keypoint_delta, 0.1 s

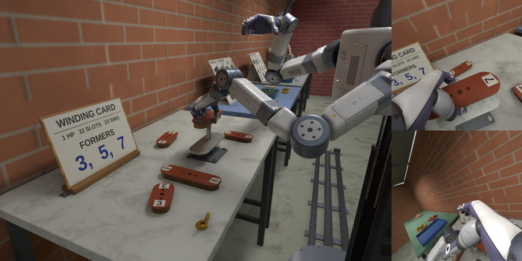R 245 -46 1035, -26 36 -90, -95 -26 17, 96, tips 15 -12 123, 21 106 124, 4 106 125, -13 107 122, -28 104 102. L 44 295 985, 12 94 32, 91 2 -41, 50, tips 15 -14 124, 25 -80 125, 6 -79 125, -10 -43 56, -22 -42 51. Base. Camera 449, 0 33 94, 100 0 0

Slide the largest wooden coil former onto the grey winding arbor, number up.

R500500500 L501506500486499506513499494t502480497i500508499m500510498r500500500l500500500 B500500500
